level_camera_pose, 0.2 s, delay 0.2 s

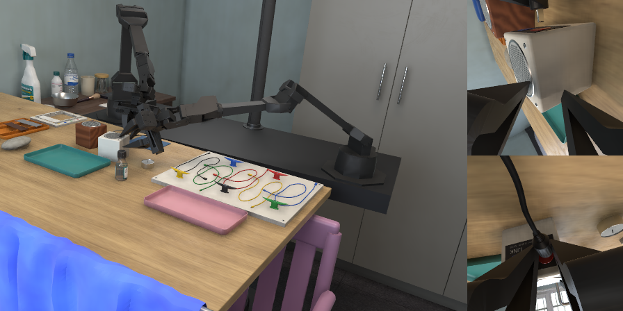R -281 457 1351, -14 76 -63, 97 -1 -23, 13. L -278 448 1272, -86 51 7, 42 77 -48, 31. Camera 515, 4 34 94, 99 -11 0
R430614588486576437597499477013 L430612568414551507542577452031

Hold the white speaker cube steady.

R429614587486576437597499477003 L430612568414551507542578453024
